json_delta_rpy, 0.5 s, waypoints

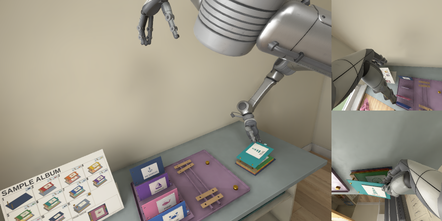R 404 -279 76, -33 93 -17, -17 -23 -96, 0, tips 17 44 134, 25 56 136, 7 58 135, -11 52 131. L 691 73 706, 0 0 -100, -100 0 0, 104, tips 9 10 133, 25 -112 135, 6 -113 135, -11 -113 131. Base. Camera 379 609 690, 51 -77 -38, -86 -48 -18

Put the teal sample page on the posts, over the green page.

{"right": {"position": {"x": 0.3, "y": -0.6, "z": -16.2}, "rotation": {"roll": -0.1, "pitch": 0.0, "yaw": -0.1}, "thumb": {"thumb_x": -3.0, "thumb_y": 17.1, "thumb_z": -7.0}, "index": {"index_x": -2.7, "index_y": -12.1, "index_z": -5.1}, "middle": {"middle_x": -0.6, "middle_y": -5.4, "middle_z": -2.5}, "ring": {"ring_x": 0.0, "ring_y": 0.2, "ring_z": 0.3}}, "left": {"position": {"x": 0.1, "y": 0.1, "z": 0.0}, "rotation": {"roll": -0.1, "pitch": -0.1, "yaw": 0.0}}}
